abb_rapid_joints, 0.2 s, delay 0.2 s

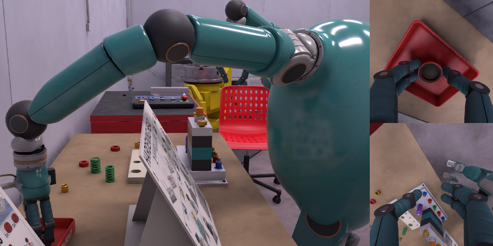R joints 91 43 -51 112 100 -109 -109, 364 -65 263, 0 0 -100, -95 -31 0, 34, tips 0 -26 145, 12 25 147, -12 25 147. L joints 49 101 -90 63 -50 56 -53, 261 733 24, 0 -1 -100, 97 -23 0, 36, tips 0 27 145, 12 -26 146, -12 -27 146. Torso joints 485. Base. Camera -411 1054 414, 65 -73 -22, -74 -67 1
T_ROB_R: MoveAbsJ [90.9,43.0,-50.8,111.6,99.6,-108.8,-108.8], vmax, fine, tool0;
T_ROB_R: g_MoveTo 33.7;
T_ROB_R: Set_thumb [0.0,-25.8,145.4];
T_ROB_R: Set_index [11.5,25.4,147.0];
T_ROB_R: Set_middle [-11.5,24.7,146.7];
T_ROB_L: MoveAbsJ [49.1,100.7,-89.8,62.7,-49.7,55.8,-52.7], vmax, fine, tool0;
T_ROB_L: g_MoveTo 36.0;
T_ROB_L: Set_thumb [0.0,26.5,144.9];
T_ROB_L: Set_index [11.5,-25.9,146.1];
T_ROB_L: Set_middle [-11.5,-27.2,146.3];
Set_torso [485.1];
Set_base [0.0,0.0,0.0];

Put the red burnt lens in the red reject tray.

T_ROB_R: MoveAbsJ [91.0,43.0,-50.8,111.6,99.6,-108.9,-108.8], vmax, fine, tool0;
T_ROB_R: g_MoveTo 34.2;
T_ROB_R: Set_thumb [0.0,-26.5,144.9];
T_ROB_R: Set_index [11.5,25.3,147.1];
T_ROB_R: Set_middle [-11.5,25.0,146.6];
T_ROB_L: MoveAbsJ [48.5,100.2,-89.8,62.0,-48.8,55.8,-54.0], vmax, fine, tool0;
T_ROB_L: g_MoveTo 34.9;
T_ROB_L: Set_thumb [0.0,27.6,144.9];
T_ROB_L: Set_index [11.5,-26.9,146.0];
T_ROB_L: Set_middle [-11.5,-28.1,146.3];
Set_base [-0.1,0.0,0.0];
